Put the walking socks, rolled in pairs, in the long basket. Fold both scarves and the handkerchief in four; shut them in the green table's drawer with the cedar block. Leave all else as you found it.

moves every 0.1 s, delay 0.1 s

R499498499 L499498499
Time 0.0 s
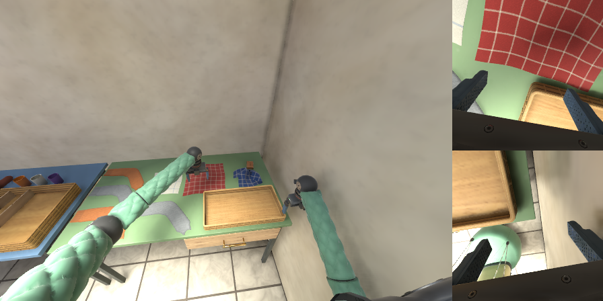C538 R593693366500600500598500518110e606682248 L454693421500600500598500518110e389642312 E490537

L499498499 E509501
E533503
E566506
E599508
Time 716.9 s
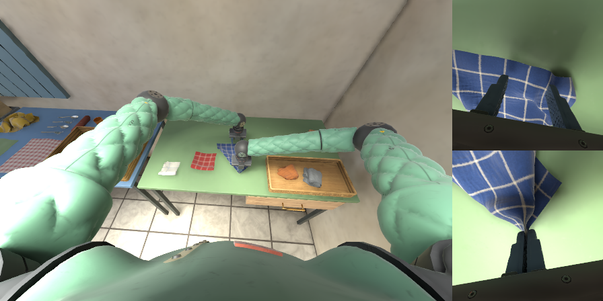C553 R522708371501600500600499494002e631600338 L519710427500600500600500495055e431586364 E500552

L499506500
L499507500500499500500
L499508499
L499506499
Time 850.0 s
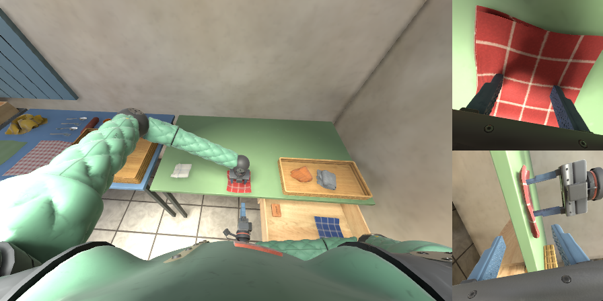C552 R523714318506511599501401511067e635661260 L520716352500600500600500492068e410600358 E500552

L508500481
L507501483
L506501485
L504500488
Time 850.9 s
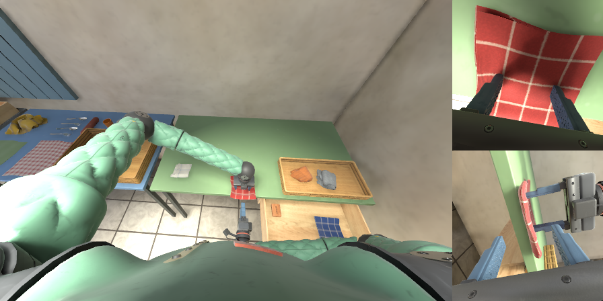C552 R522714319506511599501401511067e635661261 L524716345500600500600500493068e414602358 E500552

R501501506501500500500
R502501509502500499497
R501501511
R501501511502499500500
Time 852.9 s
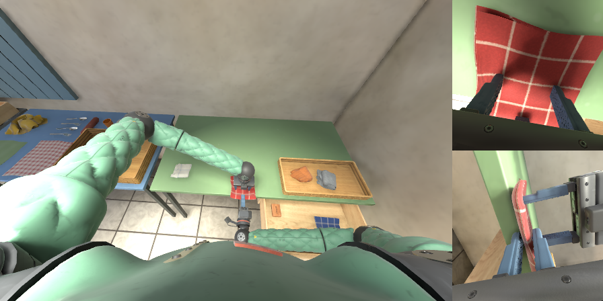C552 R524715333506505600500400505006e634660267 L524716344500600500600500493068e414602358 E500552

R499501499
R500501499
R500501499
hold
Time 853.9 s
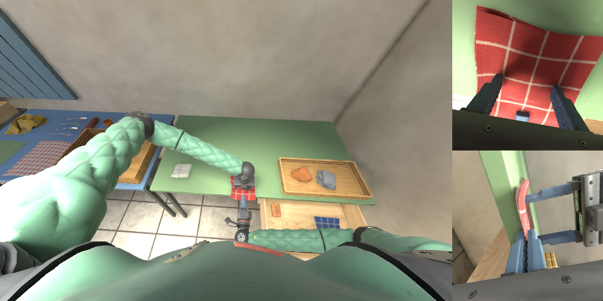C552 R524716333506505600500400505003e634660267 L524715344500600500600500493069e413602358 E500552

L497479501e498487505
L494476502500499501500e495484505
L488477504e488484503
L481479506500500500497e481484501
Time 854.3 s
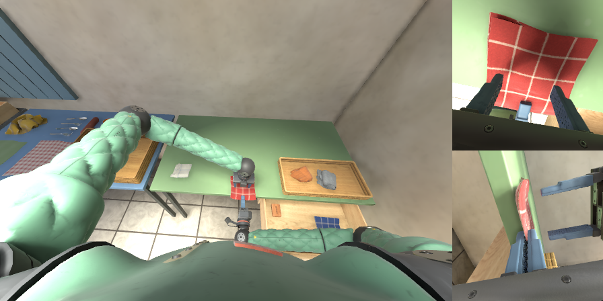C552 R524716333506505600500400505003e634660267 L521707345499600500600501494069e410595360 E500552

L473481509e473483499
L467483511500500500495e469483497
L460485513e464483494
L458488512e463483492
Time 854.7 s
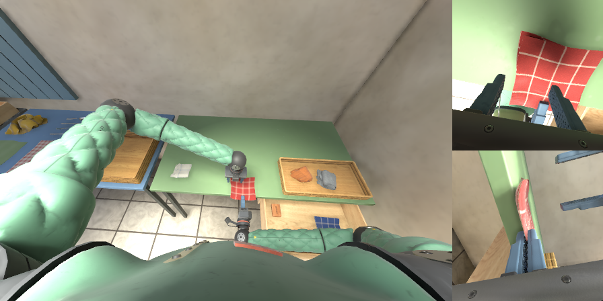C552 R524716333506505600500400505003e634660267 L508699350500600500600500494064e396588358 E500552

L457489514e461483490
L457492513500500500496e464484489
L459495513e467487488
L461497512e471489488
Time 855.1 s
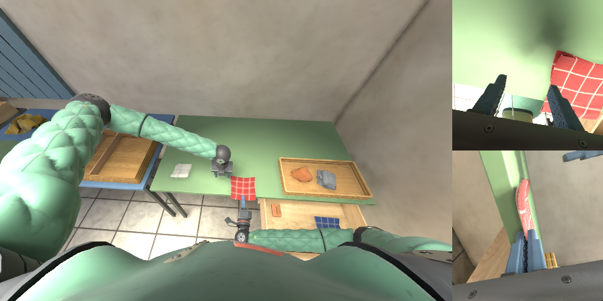C552 R524716333506505600500400505003e634660267 L490696357500600500600500494060e380580353 E500552

L464498511500499500500e474491488
L464498512e473491487
L463499512e474492486
L463500511500500500497e475492486
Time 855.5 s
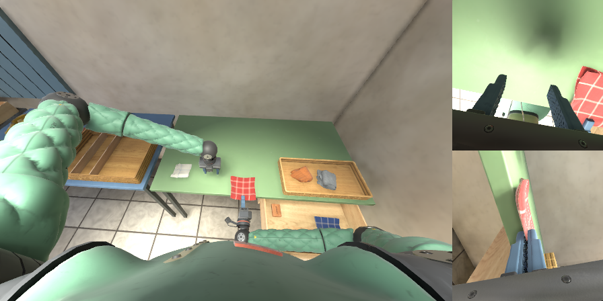C552 R525716333506505600500400505003e634660267 L475696362500600500600500495060e368576347 E500552

L464500510e477493486
L464500510e478493486
L464500512
L464500512500499501500
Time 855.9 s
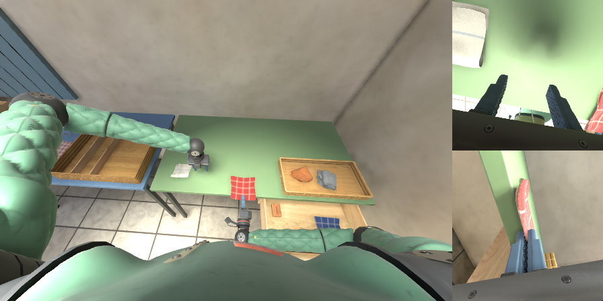C552 R525716333506505600500400505003e635660267 L461696366500600500600500495057e360573342 E500552

L463501511
L463501511500500500497e482493486
L464502510500500500500e484494487
L464503511e485496487
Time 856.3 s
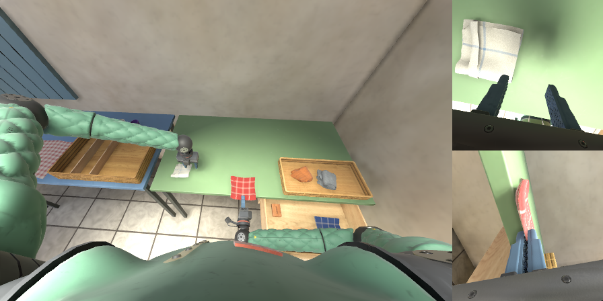C552 R525716333506505600500400505003e635660267 L446697372500600500600500495054e350570335 E500552

L467503510e488497489
L471502509
L477502507500499500500
L484502504
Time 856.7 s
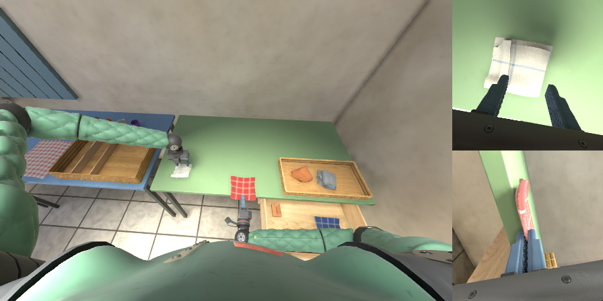C552 R525716333506505600500400505003e635660267 L432699376500600500600500496054e344568329 E500552

L492500502
hold
hold
hold
hold
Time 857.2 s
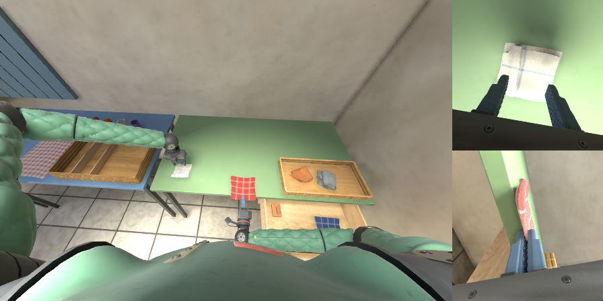C552 R525716333506505600500400505003e635660267 L429700377500600500600500496054e342568327 E500552

hold
L502498499
hold
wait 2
R501497499498500500500
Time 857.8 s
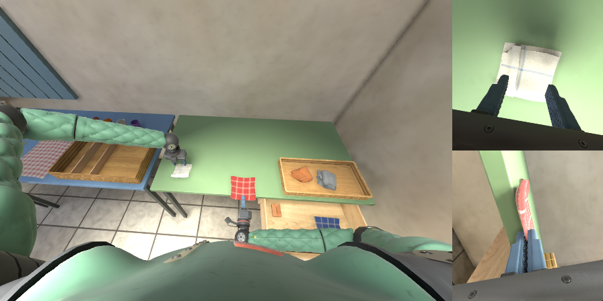C552 R525716333506505600500400505003e635660267 L429700377500600500600500496054e342568327 E500552

R501495499495500501500e504496505
R501492500492500501500
R501490500490500501500
R501488500489500501500
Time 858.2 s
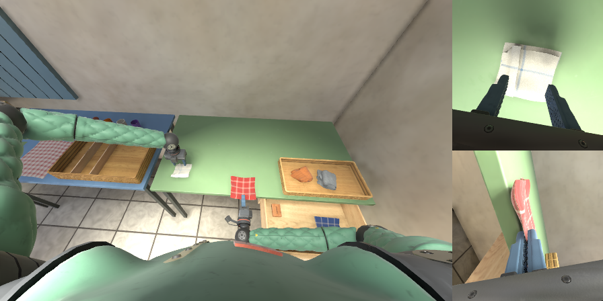C552 R525714334506516599501401516003e638658267 L429700377500600500600500496054e342568327 E500552

R501487500488500501500
R502488501487500501500
R501488502486500501500e509491509
R501487503486500501500e508490511
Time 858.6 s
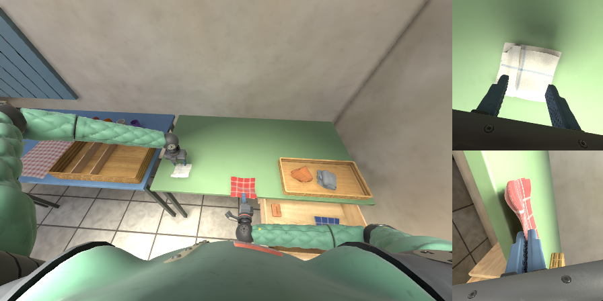C552 R525710334506532595502405532003e641656268 L429700377500600500600500496054e342568327 E500552

R501487503487500501500e507491510
R501488503487500501500
R501488503487500501500
R501487503487500501500
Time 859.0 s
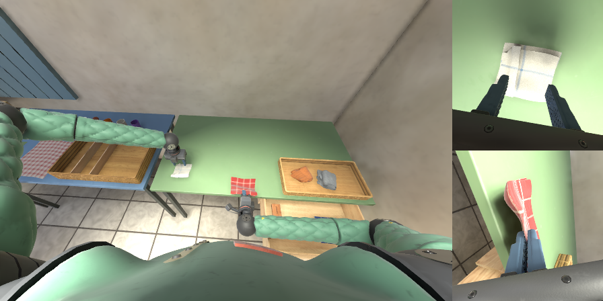C552 R525704336505553585503415553003e645651272 L429700377500600500600500496054e342568327 E500552

R501487503487500501500
R501486503486500501500
R501485503486500501500
R501484503487500501500e502491518
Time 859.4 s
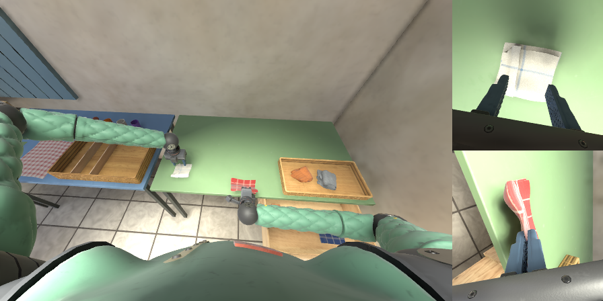C552 R525698338504569572504427569003e646648276 L429700377500600500600500496054e342568327 E500552

R501484503487500501500
R501483503486500501500
R501483502486500501500
R501483502487500500500
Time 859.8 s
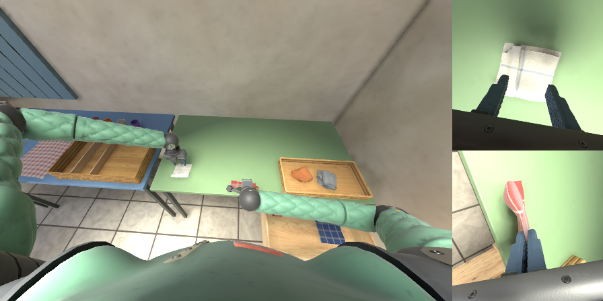C552 R525692339503582557505443582003e647644282 L429700377500600500600500496054e342568326 E500552

R500484501487500500500
R500486500486500501500
R501487499486501501500
R502488497489504502500
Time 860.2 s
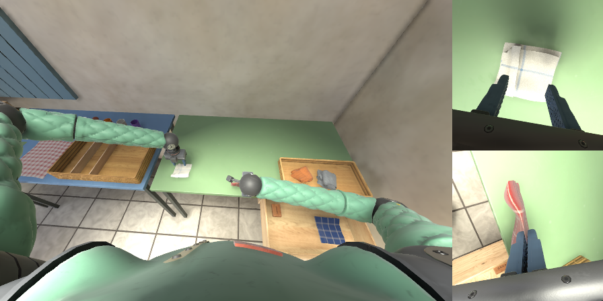C552 R525686339502591542506458591003e646643287 L429700377500600500600500496054e342568326 E500552

R502489494491507503500
R503491491491509503500
R504491490491510503500
R504491488492511503500
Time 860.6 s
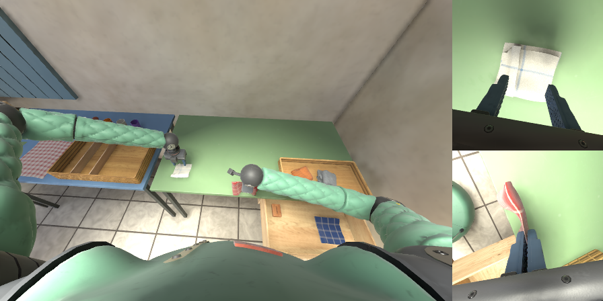C552 R526682336502596526519474595003e645643287 L429700377500600500600500496054e342568326 E500552

R504492486492510503500
R504493485491510503500
R505495485491510502500
R506497485493511502500
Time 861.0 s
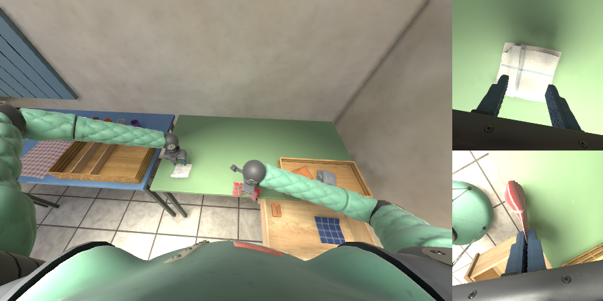C552 R528679331501599514534487593003e645645284 L429700377500600500600500496054e342568326 E500552

R507498486494511502500
R509499485496512502500
R510499486498512501500
R508500491499508500500
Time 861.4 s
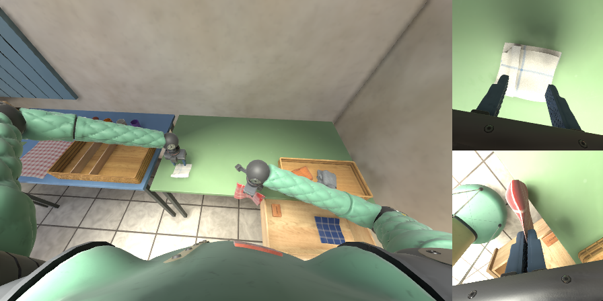C552 R531679325501600508550493586003e647647278 L429700377500600500600500496054e342568326 E500552

R504500496
hold
hold
hold
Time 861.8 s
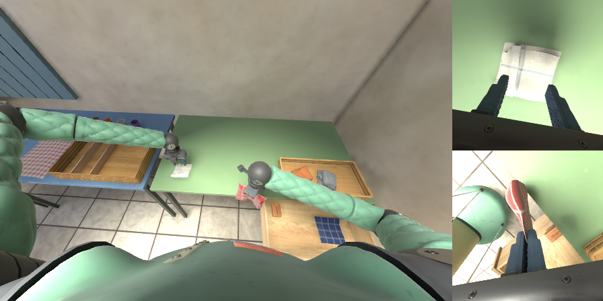C552 R532679324501600507552493585003e647647277 L429700377500600500600500496054e342568327 E500552

hold
hold
R502499498
hold
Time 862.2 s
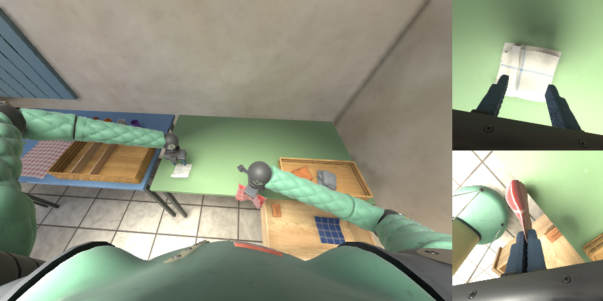C552 R532679324501600507552493585003e647646277 L429700377500600500600500496054e342568326 E500552

hold
hold
R507499493500506501500
R514500486499512502500
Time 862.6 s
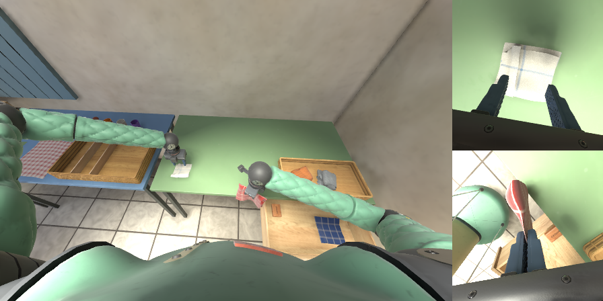C552 R533679323501600507555494583003e649646275 L429700377500600500600500496054e342568326 E500552

R519501482499513501500e516492480
R522501481499513501500e518490480
R523502482498513501500e518489478
R524502482498514501500e519488477
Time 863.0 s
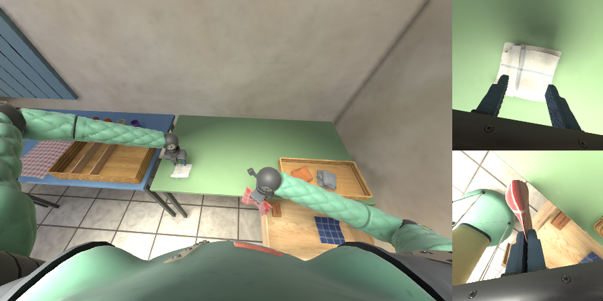C552 R541680316500600504570497571003e656642265 L429700377500600500600500496054e341568327 E500552

R526502483499514500500
R527503483499514500500
R526503484498513501500
R527503486498513501500
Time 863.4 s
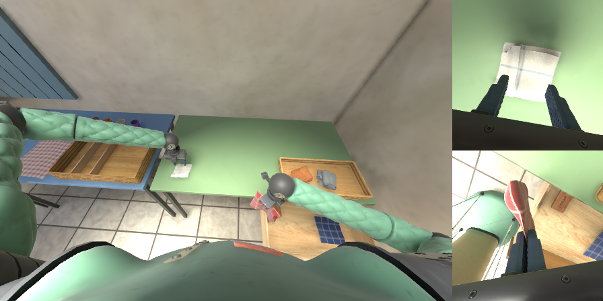C552 R552681309500600502583499555003e666634254 L429700377500600500600500496054e341568327 E500552

R527503488499513500500
R526504489499513500500
R527505491499513500500
R527505492500512499500
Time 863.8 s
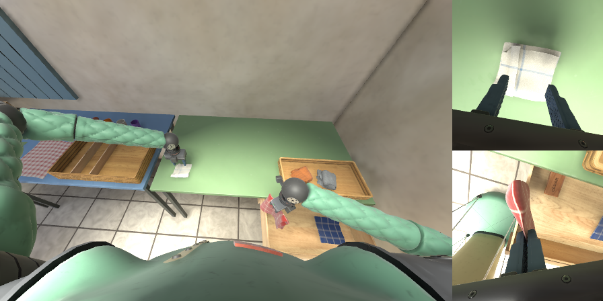C552 R564684305500600500592500538003e675623245 L429700377500600500600500496054e341568327 E500552

R529507492501512499500
R531508493501512499500
R532510493500512499500
R533511494500512499500
